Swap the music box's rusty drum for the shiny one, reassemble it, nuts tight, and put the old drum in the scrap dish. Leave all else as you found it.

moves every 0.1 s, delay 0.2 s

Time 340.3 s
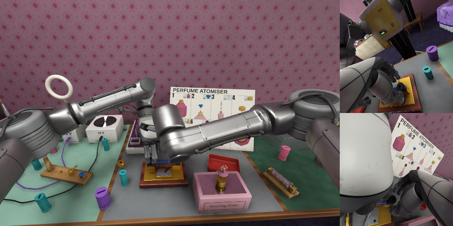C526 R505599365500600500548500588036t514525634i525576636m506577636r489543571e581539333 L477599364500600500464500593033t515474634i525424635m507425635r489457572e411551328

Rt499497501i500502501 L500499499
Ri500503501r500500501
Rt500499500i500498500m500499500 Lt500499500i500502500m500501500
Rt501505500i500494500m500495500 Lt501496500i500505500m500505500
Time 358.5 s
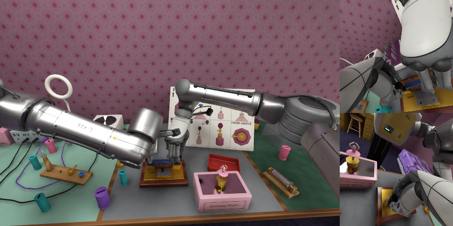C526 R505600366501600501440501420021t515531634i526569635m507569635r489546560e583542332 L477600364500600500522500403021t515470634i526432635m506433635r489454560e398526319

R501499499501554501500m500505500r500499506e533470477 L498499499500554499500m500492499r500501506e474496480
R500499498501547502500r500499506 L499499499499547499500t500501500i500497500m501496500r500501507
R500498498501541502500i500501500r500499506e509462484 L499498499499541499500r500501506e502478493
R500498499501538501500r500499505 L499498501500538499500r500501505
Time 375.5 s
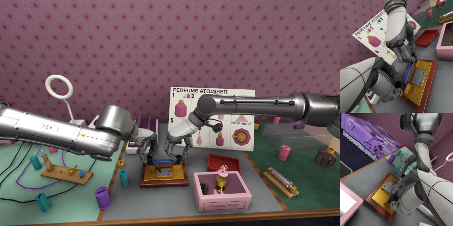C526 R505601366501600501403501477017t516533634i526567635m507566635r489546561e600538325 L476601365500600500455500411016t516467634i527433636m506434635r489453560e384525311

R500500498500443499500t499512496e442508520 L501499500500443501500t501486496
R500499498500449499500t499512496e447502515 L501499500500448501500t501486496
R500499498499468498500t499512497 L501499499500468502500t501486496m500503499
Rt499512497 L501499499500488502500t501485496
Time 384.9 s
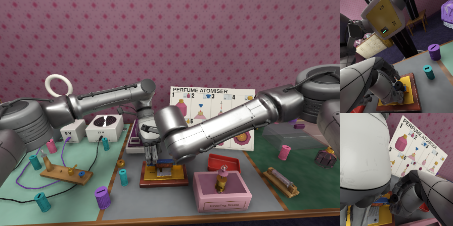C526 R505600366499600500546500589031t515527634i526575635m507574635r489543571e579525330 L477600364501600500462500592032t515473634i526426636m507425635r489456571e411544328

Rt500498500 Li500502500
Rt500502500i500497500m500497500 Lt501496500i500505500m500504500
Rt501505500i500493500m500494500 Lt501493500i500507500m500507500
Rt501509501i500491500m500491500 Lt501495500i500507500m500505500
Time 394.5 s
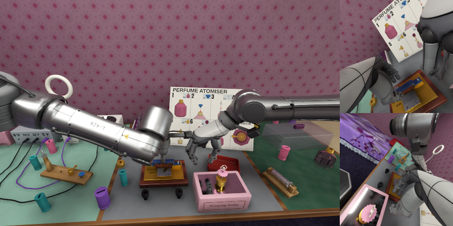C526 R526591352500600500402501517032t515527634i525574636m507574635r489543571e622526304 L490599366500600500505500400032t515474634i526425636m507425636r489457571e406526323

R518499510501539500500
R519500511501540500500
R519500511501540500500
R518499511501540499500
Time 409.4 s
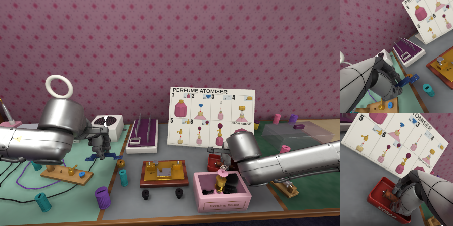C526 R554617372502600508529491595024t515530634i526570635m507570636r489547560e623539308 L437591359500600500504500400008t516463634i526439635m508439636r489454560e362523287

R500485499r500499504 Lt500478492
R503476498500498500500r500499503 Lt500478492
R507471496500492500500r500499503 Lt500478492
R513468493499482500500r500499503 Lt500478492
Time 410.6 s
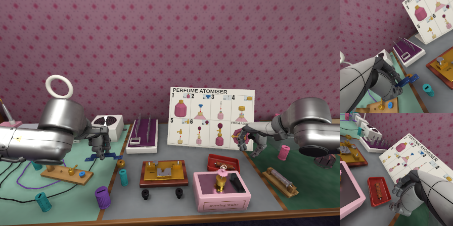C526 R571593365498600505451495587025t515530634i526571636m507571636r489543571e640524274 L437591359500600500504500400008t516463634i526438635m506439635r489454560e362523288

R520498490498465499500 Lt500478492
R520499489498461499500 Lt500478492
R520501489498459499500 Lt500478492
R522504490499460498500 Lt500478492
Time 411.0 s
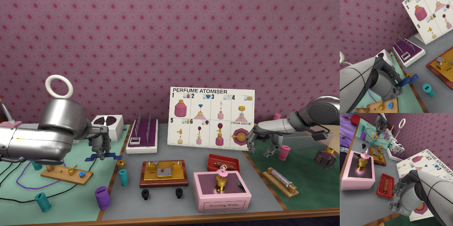C526 R579592362498600503416496554025t515530634i526571636m507571636r489543571e640523272 L437591359500600500504500400008t516463634i526438635m506439635r489454560e362523288

R526512488499463498500 Lt500478492
R530521485498466498500 Lt500478492
R529524485498472498500 Lt500478492
R524522489499478498500 Lt500478492
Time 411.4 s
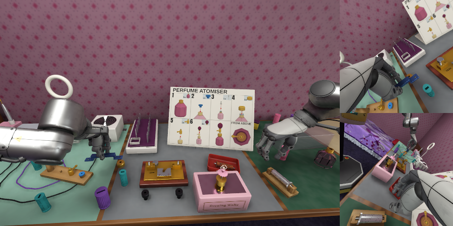C526 R589594358498600502400498500025t515530634i526571636m507571636r489543571e639526279 L437591359500600500504500400008t516463634i526438635m506439635r489454560e362523287

R515514492499486499500 Lt500478492
R506506496499493499500 Lt500478492
Lt500478492
Lt500478492
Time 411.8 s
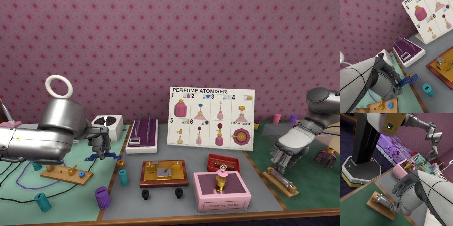C526 R599603353499600501405499468025t515530634i526571636m507571636r489543571e638531282 L437591359500600500504500400008t516463634i526438635m506439635r489454560e362523287

Lt499478492
R500505499t500498500i500502500m500503500 Lt499478492
R500514499 Lt499478492
R500519500500501499500t500498500i500502500 Lt499478492
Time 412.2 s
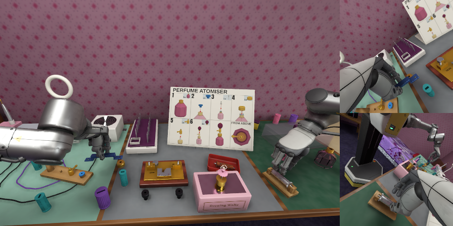C526 R599603353499600500406500466025t515530634i526571636m507571636r489543571e638531283 L437591359500600500504500400008t516463634i526438635m506439635r489454560e362523287

R500519500 Lt499478492
R499514499 Lt499478492
R499509499 Lt499478492
R500505499 Lt499478492
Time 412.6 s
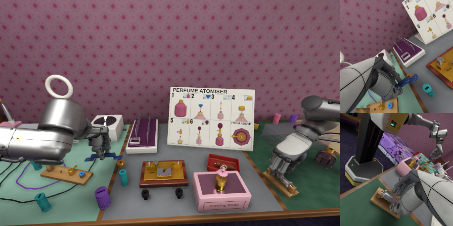C526 R600610353500600500406500467030t515528634i526573636m507574636r489543571e638534285 L437591359500600500504500400008t516463634i526438635m506439635r489454560e362523287

R500501499 Lt499478492
Lt499478492
Lt499478492m500511494
Rt500501500i500499500m500499500 Lt499478492
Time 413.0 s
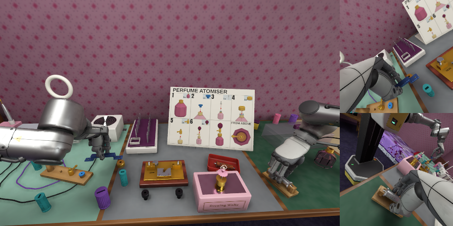C526 R600613353500600500406500467030t515528634i526573636m507574636r489543571e638535285 L437591359500600500504500400008t516463634i526438635m506439635r489454560e362523287

Rt501505500i500496500m500495500 Lt499478492
Rt501506500i500495500m500494500 Lt499478492
Rt501505500i500494500m500494500 Lt499478492m499511495
Rt501504500i500494500m500494499 Lt499478492
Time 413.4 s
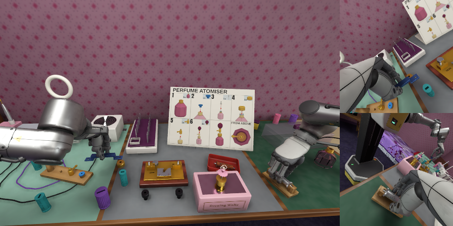C526 R600613353500600500406500467025t515531634i526571636m507571636r489543571e638535285 L437591359500600500504500400008t516463634i526439635m507439635r489454560e362523287

Rt501504500i500494500m500494499 Lt499478492
Rt500503499i500499499m500498499 Lt499478492
Rt501508498i499498499m500497499r500500498 Lt499478492
Rt501510497i499497498m500497498r500500497 Lt499478492
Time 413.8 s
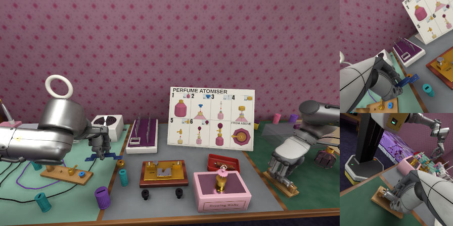C526 R600613353500600500406500467017t516533635i526566636m507566636r489543571e638535285 L437591359500600500504500400008t516463634i526438635m507439635r489454560e362523287

R499496499t501509497r500500497 Lt499478492
R499491499t501509498i499495499m499495498r500500497e498496502 Lt499478492
R499484499t501509498r500500497e498493501 Lt499478492
R499477499t501509498r500500497e499493498 Lt499478492
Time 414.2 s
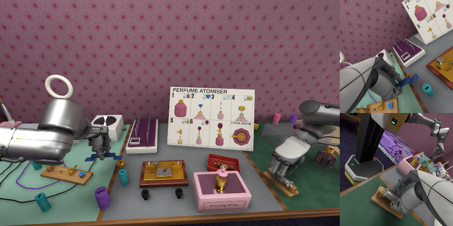C526 R599612353500600500406500467016t516535634i526567635m507567635r489543568e638535285 L437591359500600500504500400008t516463634i526438635m507439635r489454560e362523287

R496470499500502500500e499491497 Lt499478492
R490464500500504500500t501509497r500501497e499489496 Lt499478492
R480464501500508499500e498488497 Lt499478492
R468470502500512498500t500509497r500501497e497488498 Lt498478492
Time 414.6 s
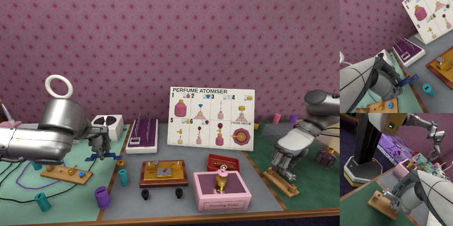C526 R599602354500600500405500469016t516535634i525567636m506566636r489543565e638531283 L437591359500600500504500400008t516463634i526438635m507439635r489454560e362523287

R459480503500518497500t500509498 Lt498478492
R453490505501524497500t500509498r500501498 Lt498478492
R450497505501528497500t500509498 Lt498478492
R448499505500528497500t500509497r500501499 Lt498478492
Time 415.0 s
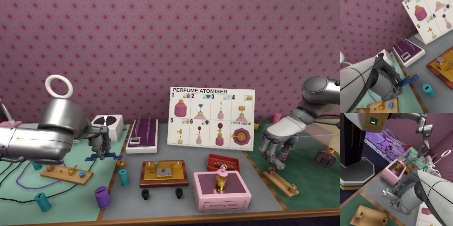C526 R585592355504600500401504489016t516534634i525567636m506566635r489545562e637526281 L437591359500600500504500400008t516463634i526439635m507439635r489454560e362523287

R446499505500528497500t500509497r499501499e489489514 Lt498478492
R445500506500528497500t500509497e484486520 Lt498478492
R444499506500528497500t500509498e481488525 Lt498478492
R444499505500527497500t500509498e477490530 Lt498478492
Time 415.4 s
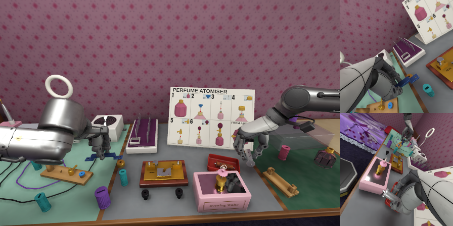C526 R564592358510599496405510530016t516535634i525567636m506566635r489546560e635522284 L437591359500600500504500400008t516463634i526438635m507439635r489454560e362523287

R445500505499527498500t500509498e471490534 Lt498478492
R446500506499527498500t500509498 Lt498478492
R446500506498528498500t500509498 Lt498478492
R446499506498528498500t500509498 Lt498478492
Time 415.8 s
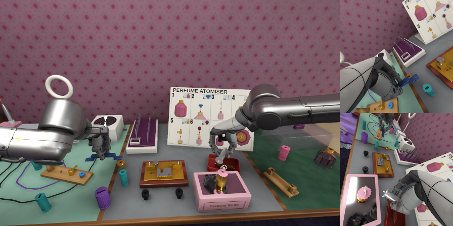C526 R541592360512599490424516564016t516534634i525567636m506566635r488546560e625517296 L437591359500600500504500400008t516463634i526439635m507439635r489454560e362523287

R446499506498528498500t499509497e449492539 Lt498478492
R447500506498528498500t499509497e445491536 Lt498478492
R451502506498526499500t499509497i500495498e445494531 Lt498478492
R457506505498524499500t499509498m500496499e449498526 Lt498478492
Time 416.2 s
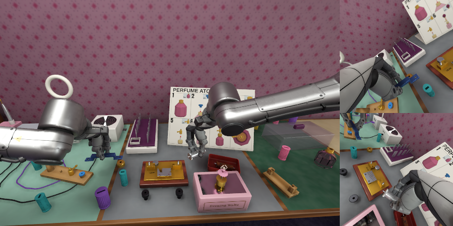C526 R519592363509598481456521587016t516535634i525567636m506566635r488546560e607513311 L437591359500600500504500400008t516463634i526439635m507439635r489454560e363523287

R461513504498519500500t499509498e452505524 Lt498478492
R463521504498514500500t499509498e456512523 Lt498478492
R468524503499510500500t499509497e462515519 Lt498478492
R476521502500508500500t499509497 Lt498478492
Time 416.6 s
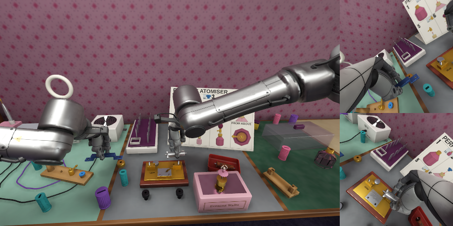C526 R500596365504597475486525596016t516534634i526566635m507566636r488546560e586512323 L438591359500600500504500400008t516463634i526439635m507439635r489454560e363523287

R486513501t499509497 Lt498478492
R495505499500502501500t499509498 Lt498478492
Rt499509498 Lt498478492
Rt499509498 Lt498478492
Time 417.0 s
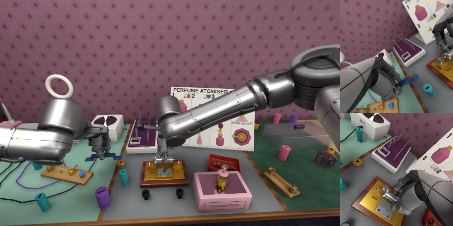C526 R491604366502597474495526596016t516534634i526566635m507566636r488546560e574517328 L438591359500600500504500400008t516463634i526439635m507439635r489454560e363523287

Rt499509497 Lt498478492
Rt499509497 Lt498478492
Rt499509497 Lt498478492
R502499499t499509498 Lt498478492
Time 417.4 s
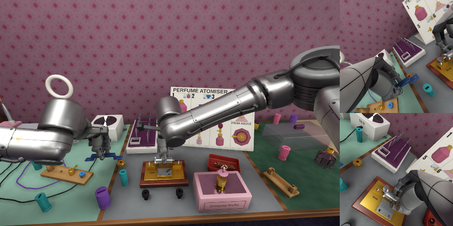C526 R491604366501597474495526596016t516534634i526566635m507566636r488546560e573517329 L438591359500600500504500400008t516463634i526439635m507439635r489454560e363523287

Rt499509498 Lt498478492
Rt499509498 Lt498478492
Rt499509497 Lt498478492
Rt499509497 Lt498478492
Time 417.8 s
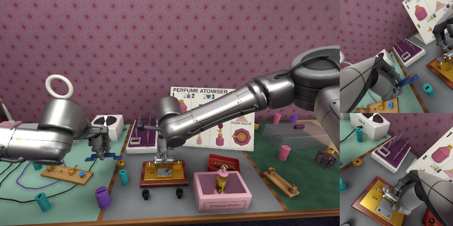C526 R491604366501597474495526596016t516534634i526566635m507566636r488546560e574517329 L438591359500600500504500400008t516463634i526439635m507439635r489454560e363523287

R501499499501500499500t499509497 Lt498478492
R501501499501498496500t499509498 Lt498478492
R501504499500497494500t499509498 Lt498478492
R501505499t499509498 Lt498478492
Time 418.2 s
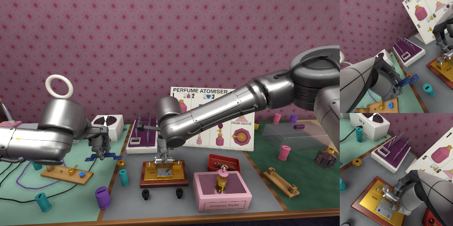C526 R491604366502597475495525597016t516534634i526566635m507566636r488546560e573517329 L438591359500600500504500400008t516463634i526439635m507439635r489454560e363523287

R500504499t499509498 Lt498478492
R500502499t499509498 Lt498478492
R499501499t499509497 Lt498478492
R500502499500500502500t499509497 Lt498478492
